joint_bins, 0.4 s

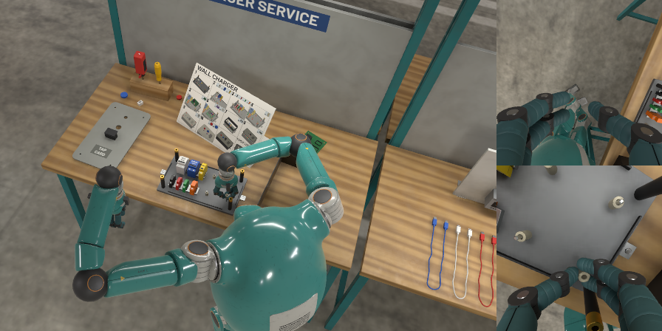R joints 79 36 -67 112 -102 96 15, 363 -33 60, 0 -2 -100, -26 -97 2, 0, tips 0 -8 145, 12 6 146, -12 9 147. L joints 79 113 -44 119 -59 103 1, 290 396 315, 0 -1 -100, 83 -56 1, 21, tips 0 19 146, 12 -19 146, -12 -18 147. Torso joints 480. Base. Camera -543 473 1737, 49 -32 -81, -45 -89 8

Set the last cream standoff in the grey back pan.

125 128 125 127 124 125 126 0 128 128 128 128 128 128 128 128 128 128 128 128 128 128 128 128 41 128 128 128 128 128 128 128 128 128 128 128 128 128
